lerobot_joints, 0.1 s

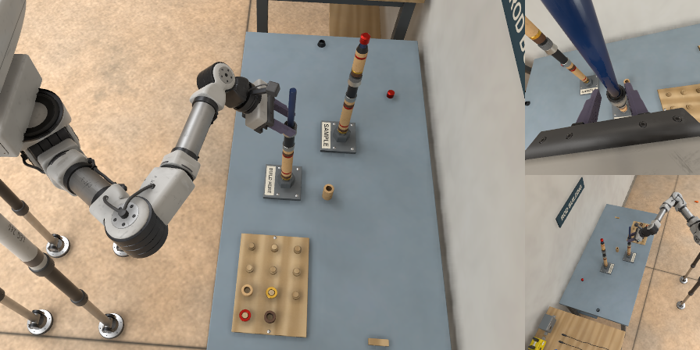R joints 50 105 -81 125 -120 78 81, 776 101 293, 74 1 -68, 1 -100 0, 43. Torso joints 585. Base. Camera 725 -598 1267, -1 49 -87, 100 2 0
{"j1.pos": 49.6, "j2.pos": 104.6, "j3.pos": -81.1, "j4.pos": 124.5, "j5.pos": -119.5, "j6.pos": 78.4, "j7.pos": 80.8, "grip.pos": 39, "t1.pos": 585.4, "forward.pos": 0.0, "left.pos": 0.0, "turn_left.pos": 0.0}

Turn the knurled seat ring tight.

{"j1.pos": 57.6, "j2.pos": 100.0, "j3.pos": -78.8, "j4.pos": 124.4, "j5.pos": -112.7, "j6.pos": 62.8, "j7.pos": 55.6, "grip.pos": 39, "t1.pos": 585.5, "forward.pos": -0.1, "left.pos": 0.2, "turn_left.pos": 0.0}
